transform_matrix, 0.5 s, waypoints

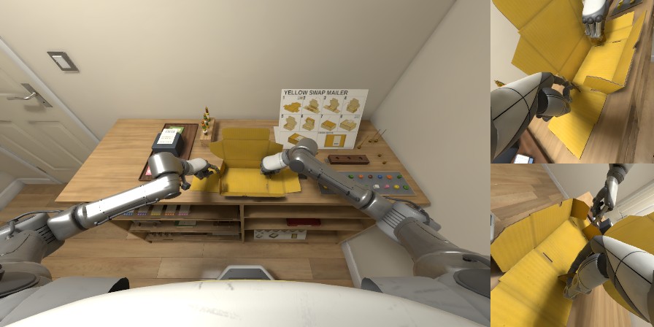R 566 -106 27, 27 1 -96, -3 100 1, 0, tips 17 34 121, 21 48 120, 7 48 68, -11 47 60. L 520 179 47, 2 -1 -100, -78 63 -2, 0, tips 27 -86 102, 31 -117 131, 5 -44 71, -11 -40 63. Base. Head 0 52. Camera 127 2 667, 62 0 -79, 0 -100 0
right matrix: -0.963 -0.025 0.270 0.566 -0.023 1.000 0.012 -0.106 -0.270 0.005 -0.963 0.027; gripper: 0.000; thumb: 0.017 0.034 0.121; index: 0.021 0.048 0.120; middle: 0.007 0.048 0.068; ring: -0.011 0.047 0.060
left matrix: -0.630 -0.776 0.020 0.520 -0.777 0.630 -0.008 0.179 -0.006 -0.021 -1.000 0.047; gripper: 0.000; thumb: 0.027 -0.086 0.102; index: 0.031 -0.117 0.131; middle: 0.005 -0.044 0.071; ring: -0.011 -0.040 0.063
base: 0.000 0.000 0.000
head: 0.000 0.907

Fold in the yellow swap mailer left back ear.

right matrix: -0.964 -0.024 0.266 0.566 -0.022 1.000 0.011 -0.108 -0.266 0.004 -0.964 0.021; thumb: 0.019 0.052 0.116; index: 0.024 0.034 0.110; ring: -0.011 0.046 0.060
left matrix: -0.640 -0.768 -0.001 0.541 -0.768 0.640 0.001 0.113 0.000 0.001 -1.000 0.047; thumb: 0.027 -0.085 0.102; index: 0.034 -0.115 0.132; middle: 0.006 -0.043 0.070
base: 0.000 0.000 0.001
